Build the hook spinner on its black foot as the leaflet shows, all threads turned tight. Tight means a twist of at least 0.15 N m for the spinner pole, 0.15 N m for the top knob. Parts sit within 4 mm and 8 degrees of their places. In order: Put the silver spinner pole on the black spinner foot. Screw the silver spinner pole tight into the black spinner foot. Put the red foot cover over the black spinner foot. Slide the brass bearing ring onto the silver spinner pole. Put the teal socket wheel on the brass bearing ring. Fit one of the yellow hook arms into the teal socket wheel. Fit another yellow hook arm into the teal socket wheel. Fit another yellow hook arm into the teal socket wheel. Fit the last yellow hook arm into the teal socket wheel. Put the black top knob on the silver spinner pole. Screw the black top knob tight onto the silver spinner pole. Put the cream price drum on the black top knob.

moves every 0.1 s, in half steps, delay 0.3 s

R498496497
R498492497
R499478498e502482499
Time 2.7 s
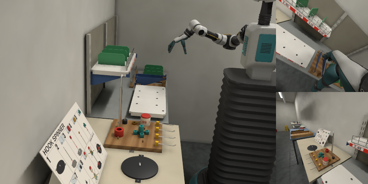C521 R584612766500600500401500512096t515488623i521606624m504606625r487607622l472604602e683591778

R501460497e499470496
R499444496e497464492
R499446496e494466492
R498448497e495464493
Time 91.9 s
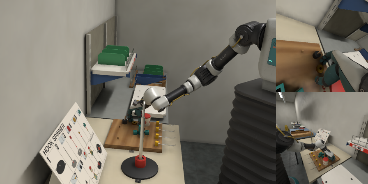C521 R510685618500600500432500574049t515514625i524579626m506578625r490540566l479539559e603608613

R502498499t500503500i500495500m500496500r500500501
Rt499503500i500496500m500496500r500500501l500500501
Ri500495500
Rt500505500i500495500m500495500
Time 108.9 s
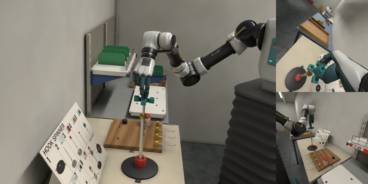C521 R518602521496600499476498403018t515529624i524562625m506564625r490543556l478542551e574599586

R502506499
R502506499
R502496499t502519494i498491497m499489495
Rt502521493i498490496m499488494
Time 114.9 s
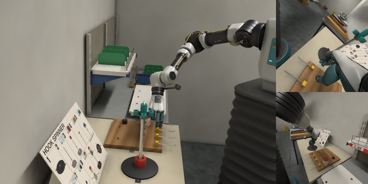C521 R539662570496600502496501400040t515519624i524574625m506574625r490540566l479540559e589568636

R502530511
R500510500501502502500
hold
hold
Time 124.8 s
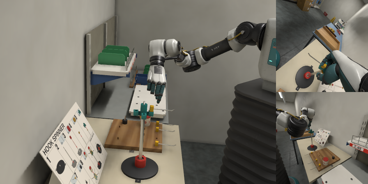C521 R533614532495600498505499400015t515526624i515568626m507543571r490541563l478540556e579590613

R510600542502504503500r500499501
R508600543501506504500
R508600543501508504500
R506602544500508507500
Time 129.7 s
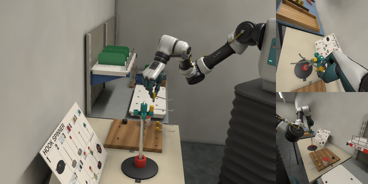C521 R526606531503600502430504429004t515532624i516558626m507545563r490543556l478542551e583602601

R485506450502552499500
R480522460510552500500
R475532471519552504500
R479540483522542504500
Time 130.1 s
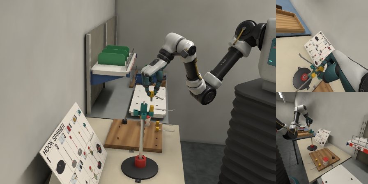C521 R523601517502600495408500461004t515532624i516558626m507545563r490543556l478542551e588613561

R487544492517526503500
R494534499508514502500
R498514501
R503502501
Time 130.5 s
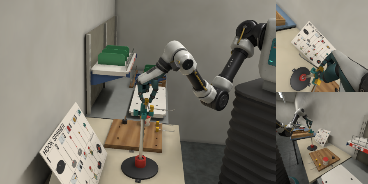C521 R518608512501600505400501493004t515532624i516558626m507545563r490543556l478542551e595611538

hold
hold
hold
R502498499501500502500
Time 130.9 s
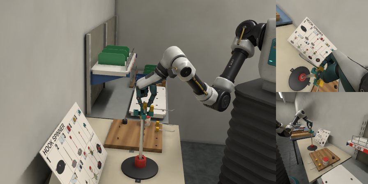C521 R517612512501600507400501497004t515532624i516558626m507545563r490543556l478542551e598611537

R501500497503502501500
R501502497503502501500
R502502499501502502500
R503504501
R503502501
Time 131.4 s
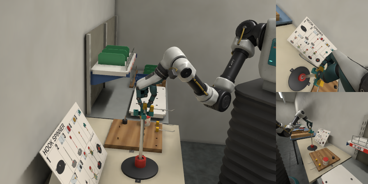C521 R517612512501600508400501498004t515532624i516558626m507545563r490543556l478542551e598611537

R503502501
R503504501
R502506499
R502506499
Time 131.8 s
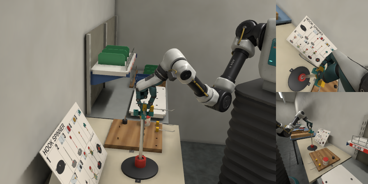C521 R517613512500600509400500499004t515532624i516558626m507545563r490543556l478542551e599612537

R504506499
R504506499
R504508499
R503508501
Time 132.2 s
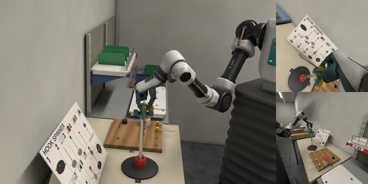C521 R517615512500600509400500499004t515532624i516558626m507545563r490543556l478542551e599612538

R503506501
hold
hold
Rt501512496i502487495
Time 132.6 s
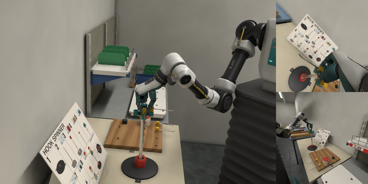C521 R517618512500600509400500499004t515532624i516558626m507545563r490543556l478542551e600613538

R502496499t500505499i501494498
Rt500499500i500501500
R503490498t500498500i500503500
R504472499t500496500i499504500
R505450507498504501500t500493500i499509500m500500502r500499502l500499501
R507438534492522506500i499508500m500500504r500498506l501498505
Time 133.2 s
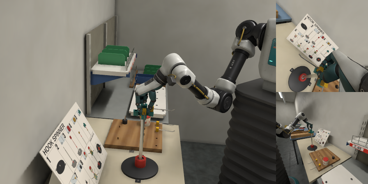C521 R517618512500600509400500499005t515531624i516559626m507545563r490543556l478542551e600613539

R510442564482542510500t500498500i500505499m500499504r500499504l500499504
R520480588480554509500m499499507r500497504l501499506
R525524604483558507500r500498504
R527556603487554506500m499501504l501499504
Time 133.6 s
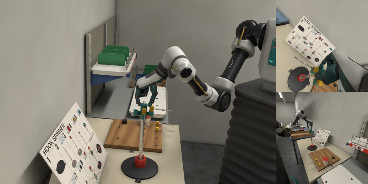C521 R517609515499600506400498505016t515525624i515567626m507545565r490542558l478540552e597611538

R529570594492550506500m500500502l500500502
R528576587494546502500m500500502r500500502
R527578586496544501500m500500502
R527580586497544499500m500500502r500501501
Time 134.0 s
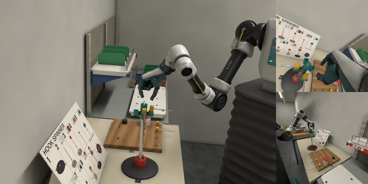C521 R521613535492600495411496545016t515526624i515569625m506544571r490539564l479539558e600618555

R528582583499544498500r500501501
R527582581499544498500
R530582582499546498500
R530582582499546496500
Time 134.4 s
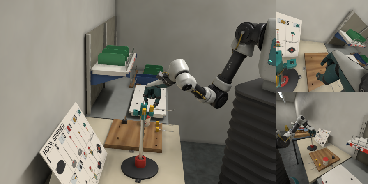C521 R527630554489599494430497572015t515526624i515569625m506543573r490539565l478539559e608623577

R530580582499546496500
R528580583499548496500
R530578582501550494500
R528576580501548494500
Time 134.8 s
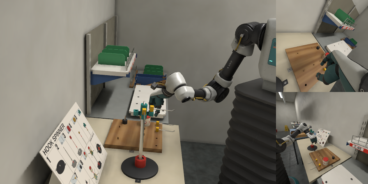C521 R533648572490599496458499591015t515526624i515569625m506543574r490540566l478539559e614621594

R527572574501546494500
R521560551501532497500
R512546528502518499500
R506524508500508500500
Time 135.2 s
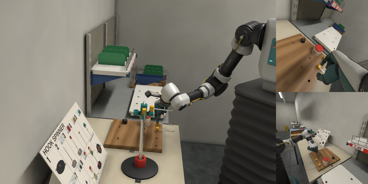C521 R539666590493600499492500600015t515526624i515569625m506543574r490540566l478539559e615617605

R502506499
hold
hold
R497510499
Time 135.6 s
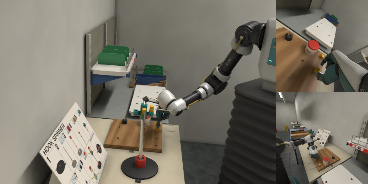C521 R542677599494600501509500600015t515526624i515569625m506543574r490540566l478539559e615616606

R494524499502500499500
R496528498
R498524497
R501514497
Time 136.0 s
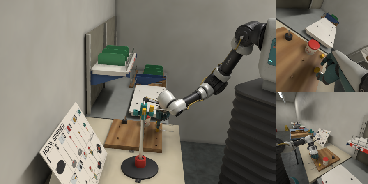C521 R542678599494600500509500600015t515526624i515569625m506543574r490540566l478539559e615616606

R501504497
hold
hold
R502496499t500504500i500497500
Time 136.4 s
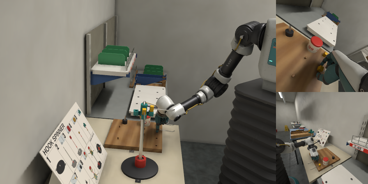C521 R542684598495600501509500600015t515526624i515569625m506543574r490540566l478539559e615618602

hold
Rt500504500
R502496499t500503500i500497500
Rt500503500
Rt500503500i500497500
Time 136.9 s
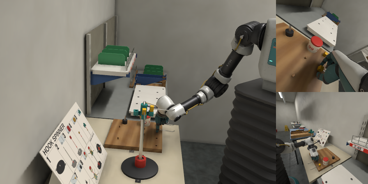C521 R542684598494600501509500600012t515528624i515567625m506543574r490540566l478539559e615618602

Rt500503500i500497500
Rt500503500i500497500
Rt500503500i500497500
Rt500499500i500498500
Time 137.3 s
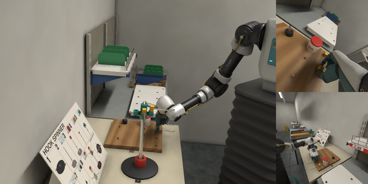C521 R542684599494600501509500600007t515532624i516564625m506543574r490540566l478539559e615618602

Rt500504499i500496499
Rt501509497i501491497m500500497r500500497l501500498
R500494500t501514496i502488496
R500478500t501513496m500500497r500500497l501500497
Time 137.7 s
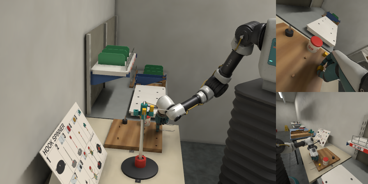C521 R542684599494600501509500600004t515533624i516562625m506543574r490540566l478539559e615618602

R498458494499496498500t501513496i502488496m500500497r500500497
R490440475501482497500m500500497r500500497l500500498
R481428455501466497500m500500497r500500497l500500498
R474416438501452494500m500500497r500500497l500500498
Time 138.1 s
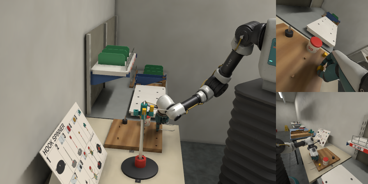C521 R542682599494600501509499600002t515535624i516561625m506544571r490540563l479539557e615618603

R468410429501442494500
R468408425501440494500m500500497r500501497l500501498
R468410425502442496500
R471410426502442496500m500500497l500501498
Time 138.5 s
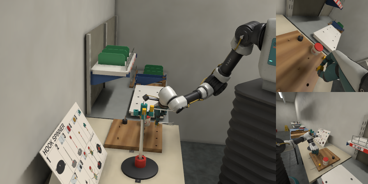C521 R538668591497600500487500599002t515535624i516561625m506544568r490540560l479540554e614617604

R471408426502440496500
R471410423503440498500m500501498r499501499l500501499
R472410420503440498500
R473412419502442499500
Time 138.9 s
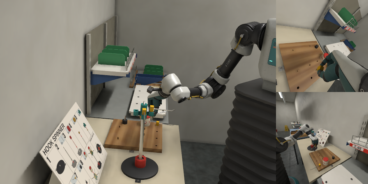C521 R531648575500600501445500584002t515535624i516561625m506544565r490541557l478541552e610619597

R474414416502442499500r500502499
R474420413499444498500
R476424409499446498500
R480432404497448499500
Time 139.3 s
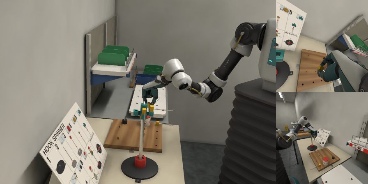C521 R525629558501600503415499552003t515535624i516561625m506545563r490542556l478542551e603619585

R484448406494454499500
R488474430494466499500
R496500459496480501500
R500508483
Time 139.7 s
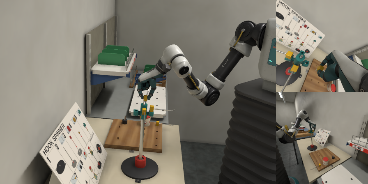C521 R519614539501600503401501515003t515535624i516561625m506545563r490543556l478542551e594617567

hold
hold
hold
hold
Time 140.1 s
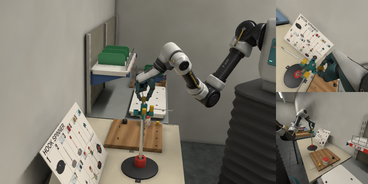C521 R517612528501600500400501497003t515535624i516561625m506545563r490543556l478542551e593615559

hold
hold
R504496499
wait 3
R502498499503502501500
R503502498507506503500
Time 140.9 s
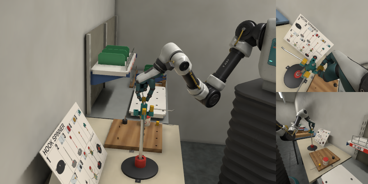C521 R517612529501600500400501498003t515535624i516561625m506545563r490543556l478542551e593615559

R503504498508506504500
R505504497
R504502499
R503502501
R503502501
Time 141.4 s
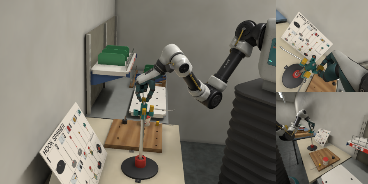C521 R517613528500600503400500501003t515535624i516561625m506545563r490543556l478542551e595616556

R503504501
R502506499
R503508498
R503508498
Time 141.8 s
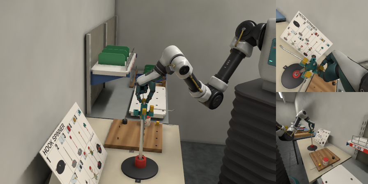C521 R517614529499600504400499501003t515535624i516561625m506545563r490543556l478542551e595616557

R503506501
R503506501
R503506501
R503506498
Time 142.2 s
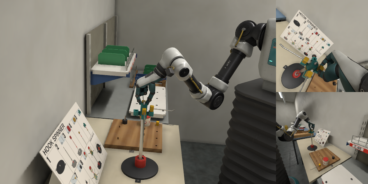C521 R517616528499600504400499501003t515535624i516561625m506545563r490543556l478542551e597617557

hold
hold
R502496499
hold
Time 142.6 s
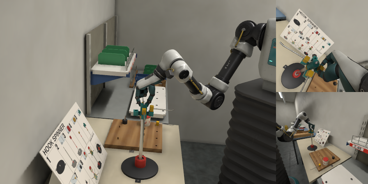C521 R517618529499600504400499501003t515535624i516561625m506545563r490543556l478542551e598618558

hold
hold
hold
hold
Rt501508498i501493498
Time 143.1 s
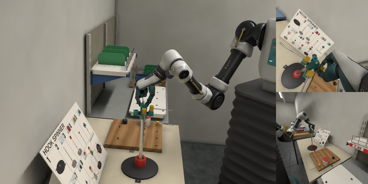C521 R517618529499600504400499501003t515535624i516561625m506545563r490543556l478542551e597618558

Rt500501500i500499500
R503494498t500498500i500502500
R503490498t500496500i500504500
R503472501t500493500i500505500m500500502r500499501l500499501
R507456507498504501500t500493500i499505500r500499502l500499504
R527458535493516507500i499502500m500498507r500498506l500499503
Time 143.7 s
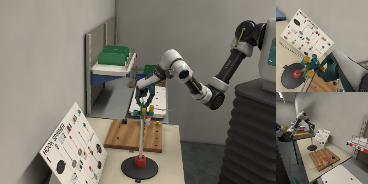C521 R517618529499600504400499501005t515534624i515562625m506545563r490543556l478542551e597618558

R548474569486532512500i500501500m500498508r500499504l501499505
R559500593485542513500m500499507r500497504l501499504
R559522600487546509500m500501504r500498503l501499504
R549544600491550504500m500500502r500499503
